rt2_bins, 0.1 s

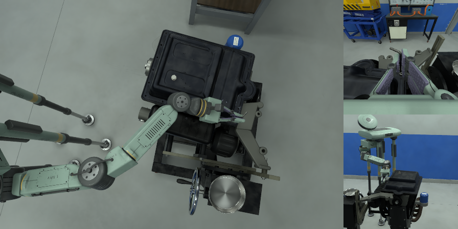R 507 835 1024, 67 67 -33, 70 -71 -1, 4. Camera 476 552 1885, -14 9 -99, 56 83 0

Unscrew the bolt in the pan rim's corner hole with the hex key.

0 127 128 128 127 127 126 255
